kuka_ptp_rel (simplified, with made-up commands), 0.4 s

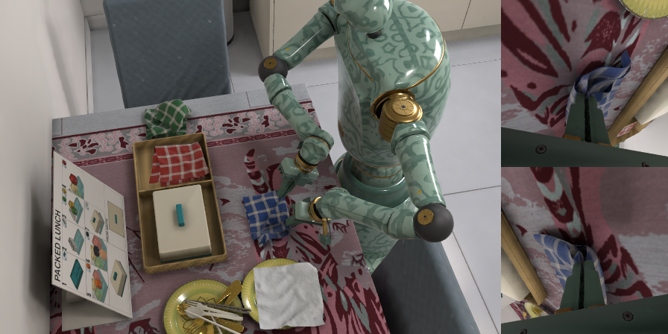R joints 83 -19 -104 89 74 -106 56, 391 187 53, 51 12 -85, -86 1 -51, 2. L joints 101 90 -128 137 -151 37 -36, 389 297 55, 49 -33 -80, 85 0 52, 3. Torso joints 249. Base. Camera 675 1277 1629, -10 -61 -79, -98 19 -1

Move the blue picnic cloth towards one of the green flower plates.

R: PTP_REL {A1 -3.49, A2 -0.76, A3 -1.52, A4 0.73, A5 -0.92, A6 -1.55, A7 2.59}
R: GRIP(5.1)
L: PTP_REL {A1 -3.36, A2 1.15, A3 -2.59, A4 1.03, A5 -7.89, A6 -1.76, A7 5.46}
L: GRIP(1.2)
